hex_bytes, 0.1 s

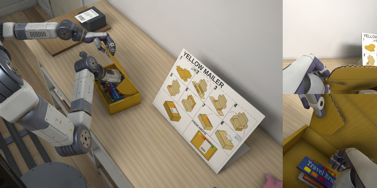R -129 989 867, 1 100 0, 89 -1 46, 60, tips 15 10 124, 21 88 124, 4 82 125, -13 81 122, -28 81 109. L -135 878 972, 56 63 -53, -78 19 -60, 0, tips 0 -39 122, 18 -48 123, 4 -53 125, -14 -59 122, -27 -50 109. Base. Camera 1907, 0 77 64, 100 0 0

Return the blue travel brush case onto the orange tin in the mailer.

8027C87717B081C80066F8008008007F97EE806800800800800800800800800800800800800800800800FFF8077CE7E880080F7FF8087ED80B80280E7F4800800800800800800
